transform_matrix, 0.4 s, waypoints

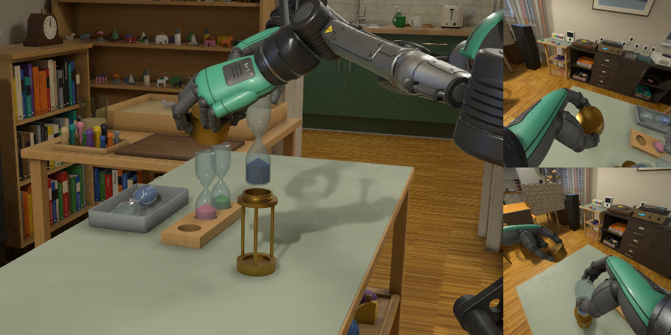R 502 -142 297, -10 57 -82, 99 17 0, 34, tips 15 20 124, 24 69 125, 6 70 125, -10 43 56, -22 42 51. L 570 10 287, 20 -65 -73, -96 -30 0, 50, tips 15 -14 124, 24 -79 125, 6 -79 125, -10 -43 56, -22 -41 51. Base. Camera 522 1044 477, -1 -97 -24, -100 1 1
right matrix: -0.137 0.986 -0.096 0.502 0.805 0.168 0.569 -0.142 0.577 0.001 -0.817 0.297; gripper: 0.034; thumb: 0.015 0.020 0.124; index: 0.024 0.069 0.125; middle: 0.006 0.070 0.125; ring: -0.010 0.043 0.056; little: -0.022 0.042 0.051
left matrix: 0.217 -0.955 0.201 0.570 -0.702 -0.296 -0.648 0.010 0.679 0.000 -0.734 0.287; gripper: 0.050; thumb: 0.015 -0.014 0.124; index: 0.024 -0.079 0.125; middle: 0.006 -0.079 0.125; ring: -0.010 -0.043 0.056; little: -0.022 -0.041 0.051
base: 0.000 0.000 0.000

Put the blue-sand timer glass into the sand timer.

right matrix: -0.139 0.985 -0.098 0.498 0.804 0.170 0.570 -0.138 0.579 0.000 -0.816 0.296; gripper: 0.019; thumb: 0.017 0.041 0.119; index: 0.023 0.060 0.123; middle: 0.005 0.058 0.121; little: -0.021 0.041 0.051
left matrix: 0.218 -0.955 0.201 0.570 -0.701 -0.296 -0.648 0.010 0.679 0.000 -0.734 0.288; gripper: 0.035; thumb: 0.017 -0.034 0.121; index: 0.023 -0.069 0.125; middle: 0.006 -0.070 0.123; ring: -0.011 -0.043 0.056; little: -0.021 -0.041 0.051
